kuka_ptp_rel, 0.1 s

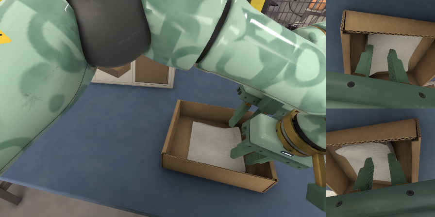R joints 129 36 -110 95 -82 84 28, 561 -121 56, -15 30 -94, -5 -95 -30, 26. L joints 138 -22 -109 78 -102 104 -125, 467 -117 56, 20 28 -94, 5 95 29, 27. Torso joints 125. Base. Head 12 44. Camera 254 17 376, 70 15 -70, 21 -98 0

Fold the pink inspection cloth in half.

R: PTP_REL {A1 2.20, A2 -1.92, A3 -0.56, A4 -1.22, A5 -0.51, A6 3.23, A7 -0.17}
L: PTP_REL {A1 0.69, A2 2.69, A3 2.23, A4 2.15, A5 0.23, A6 -1.12, A7 1.19}
